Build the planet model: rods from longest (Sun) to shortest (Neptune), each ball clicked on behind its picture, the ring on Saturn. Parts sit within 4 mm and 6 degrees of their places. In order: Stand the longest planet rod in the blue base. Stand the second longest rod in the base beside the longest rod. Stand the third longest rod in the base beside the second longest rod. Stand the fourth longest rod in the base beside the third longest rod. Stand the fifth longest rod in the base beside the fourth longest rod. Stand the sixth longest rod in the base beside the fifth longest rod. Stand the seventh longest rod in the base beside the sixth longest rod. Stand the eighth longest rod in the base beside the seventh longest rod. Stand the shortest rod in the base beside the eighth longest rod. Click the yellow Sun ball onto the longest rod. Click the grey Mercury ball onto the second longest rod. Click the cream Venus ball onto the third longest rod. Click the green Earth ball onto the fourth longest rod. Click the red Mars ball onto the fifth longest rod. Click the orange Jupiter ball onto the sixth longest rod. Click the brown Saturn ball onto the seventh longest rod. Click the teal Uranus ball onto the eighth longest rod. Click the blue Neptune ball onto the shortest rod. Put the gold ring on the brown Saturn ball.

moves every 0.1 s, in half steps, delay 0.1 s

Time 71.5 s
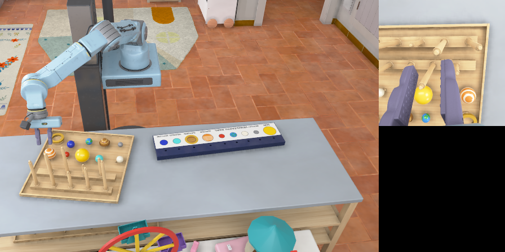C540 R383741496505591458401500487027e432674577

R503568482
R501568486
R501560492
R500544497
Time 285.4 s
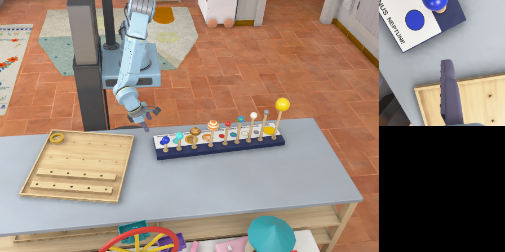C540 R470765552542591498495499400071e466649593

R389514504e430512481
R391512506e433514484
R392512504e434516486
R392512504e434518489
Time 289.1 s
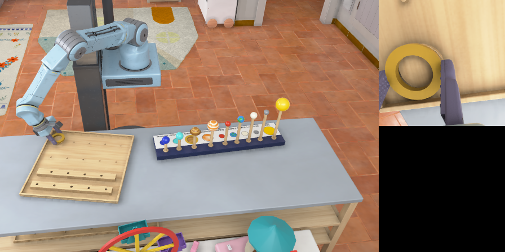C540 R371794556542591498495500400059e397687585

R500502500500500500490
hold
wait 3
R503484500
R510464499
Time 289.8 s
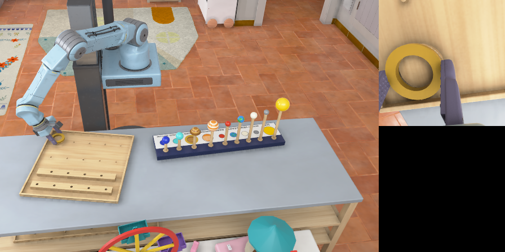C540 R371793557542591498495500400058e397686585

R536450498
R564452497
R588460494
R601470494
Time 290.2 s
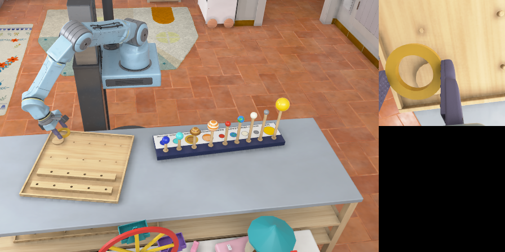C540 R383783556542591497495500400058e406674584

R608474493
R608474493
R605476495
R607478494
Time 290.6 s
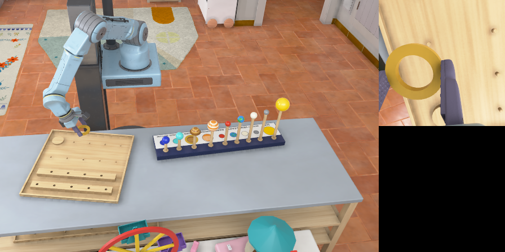C540 R407778555542591498495500400058e422664584

R609476494
R609476494
R607476494
R608476493
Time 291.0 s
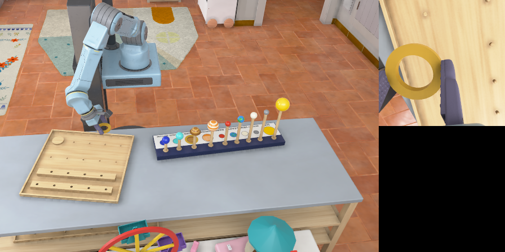C540 R431772554542591498495500400058e438656585

R605478493e563472517
R608476493
R607476494
R608476493
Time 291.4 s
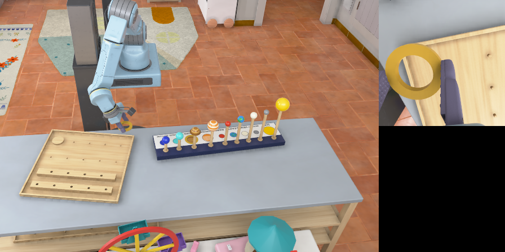C540 R451768553542591498495500400058e449652588

R609476494
R608476496
R607476494500500497500
R607476494
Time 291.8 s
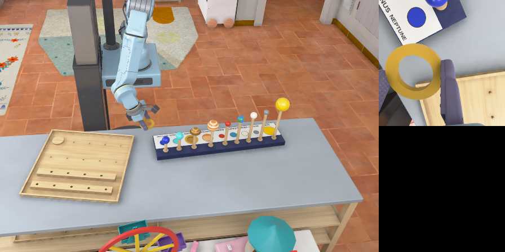C540 R475763552542591498495500400058e464648593

R607478494
R609476494
R609476494
R604478494
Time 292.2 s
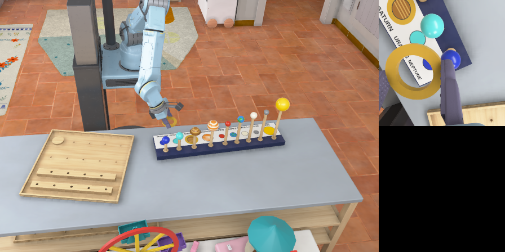C540 R501757551542591498495500400058e481646601

R601484494
R597492495e546512516
R574508496
R548518497
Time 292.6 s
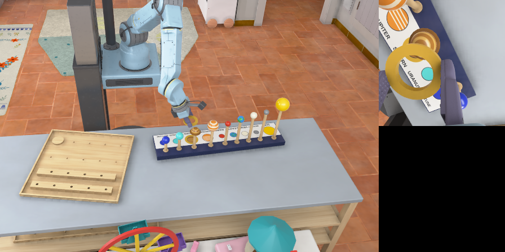C540 R521756550542591498495500400058e492649605

R526516499
hold
hold
hold
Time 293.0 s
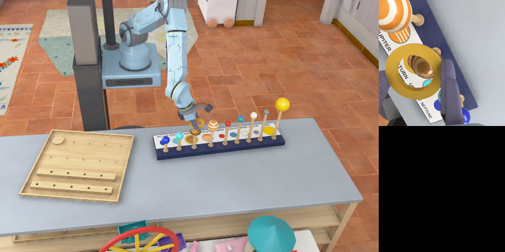C540 R524758549542591498495500400058e494651604

R496520498498500501500
R493538498494500502500
R494542500
R498532501
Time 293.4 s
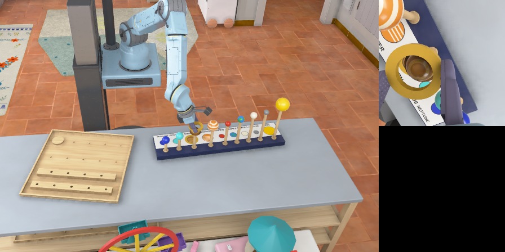C540 R523763549541591496495498400058e494653603

R500524500
R499518498
R499510498
R500506500
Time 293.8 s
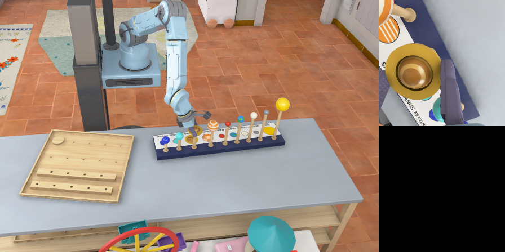C540 R523768549541591496495498400058e494656600

hold
hold
R500502500500500500512
hold
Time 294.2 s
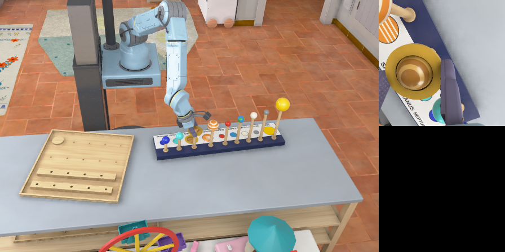C540 R523768549541591496495498400061e494657600

hold
hold
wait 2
R500480497
R499458496
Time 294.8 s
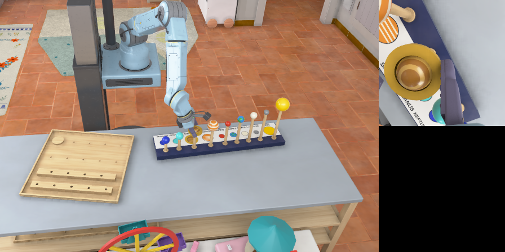C540 R523768549541591496495498400071e494656600

R493434501
R481422512
R461420529
R442426546
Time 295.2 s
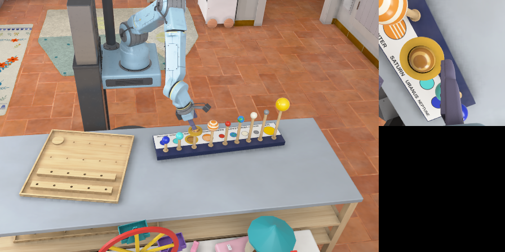C540 R520753551541591496495498400071e490644608

R429438552
R433452551
R445466543
R455476534
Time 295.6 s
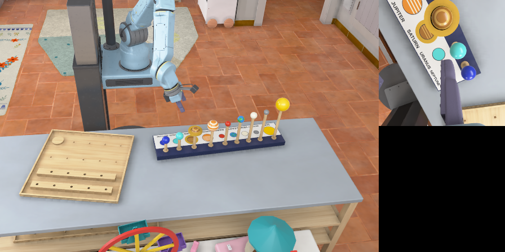C540 R508742560542591496495498400071e482634616

R475488517
hold
hold
R500500500
